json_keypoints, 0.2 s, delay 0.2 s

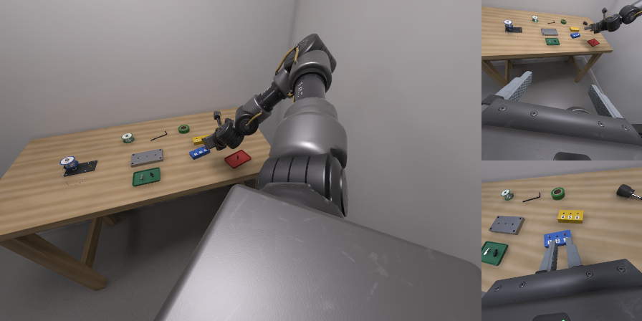R 472 -629 114, 70 -38 -60, -48 -88 0, 18. L 426 65 317, 25 -80 -55, -95 -31 1, 110. Camera 84 -75 625, 29 -67 -69, -92 -39 0
{"right": {"points": [387.2, -583.5, 185.9, 480.6, -612.6, 114.0, 462.4, -646.0, 113.8]}, "left": {"points": [395.7, 160.4, 382.8, 364.5, 44.5, 317.9, 488.0, 84.9, 316.5]}}

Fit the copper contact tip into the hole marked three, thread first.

{"right": {"points": [382.8, -583.2, 213.0, 466.5, -608.1, 128.5, 447.9, -641.3, 128.4]}, "left": {"points": [394.6, 159.5, 383.4, 363.4, 43.7, 318.5, 487.0, 84.0, 317.2]}}
